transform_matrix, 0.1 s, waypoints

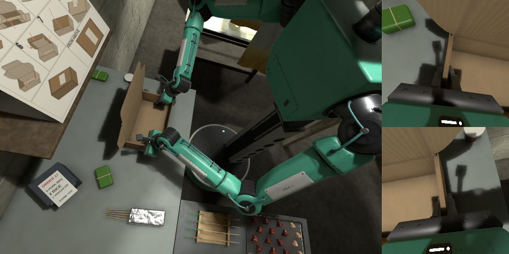R 547 -193 28, 47 -13 -87, -28 -96 0, 9. L 633 70 38, 48 -16 -86, -28 -96 2, 17. Base. Camera 635 343 876, -26 -38 -88, -96 15 23
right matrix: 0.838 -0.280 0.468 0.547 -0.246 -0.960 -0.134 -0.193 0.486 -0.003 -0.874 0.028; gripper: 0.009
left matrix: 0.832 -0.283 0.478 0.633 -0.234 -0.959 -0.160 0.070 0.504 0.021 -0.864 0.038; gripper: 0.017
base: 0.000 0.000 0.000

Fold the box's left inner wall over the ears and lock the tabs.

right matrix: 0.831 -0.275 0.484 0.547 -0.243 -0.961 -0.129 -0.193 0.500 -0.011 -0.866 0.022; gripper: 0.000
left matrix: 0.830 -0.276 0.485 0.634 -0.241 -0.961 -0.135 0.073 0.503 -0.005 -0.864 0.037; gripper: 0.000
